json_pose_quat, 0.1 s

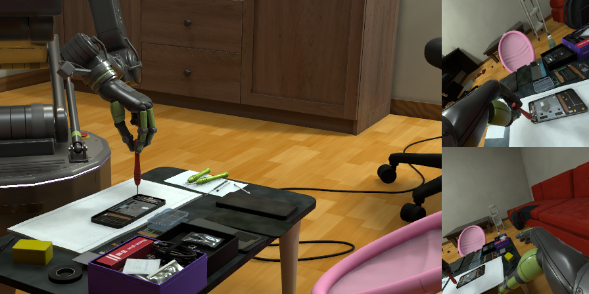R 579 -169 519, 6 86 -50, 97 6 22, 96, tips 15 -12 123, 21 106 124, 4 106 125, -13 107 122, -28 104 102. L 514 257 391, 12 9 -99, -51 -85 -14, 0, tips 13 -41 124, 24 -56 126, 6 -54 125, -11 -43 56, -22 -42 51. Camera 1878 70 796, -93 25 -28, 26 97 2
{"right": {"position": [0.579, -0.169, 0.519], "rotation": [0.291, -0.551, -0.668, -0.407], "gripper": 0.096, "thumb": [0.015, -0.012, 0.123], "index": [0.021, 0.106, 0.124], "middle": [0.004, 0.106, 0.125], "ring": [-0.013, 0.107, 0.122], "little": [-0.028, 0.104, 0.102]}, "left": {"position": [0.514, 0.257, 0.391], "rotation": [0.058, -0.961, 0.266, -0.048], "gripper": 0.000, "thumb": [0.013, -0.041, 0.124], "index": [0.024, -0.056, 0.126], "middle": [0.006, -0.054, 0.125], "ring": [-0.011, -0.043, 0.056], "little": [-0.022, -0.042, 0.051]}}

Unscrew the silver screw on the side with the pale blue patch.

{"left": {"position": [0.515, 0.257, 0.391], "rotation": [0.062, -0.985, 0.156, -0.040], "thumb": [0.015, -0.050, 0.121], "index": [0.022, -0.049, 0.123], "middle": [0.006, -0.050, 0.123], "ring": [-0.011, -0.044, 0.056]}}
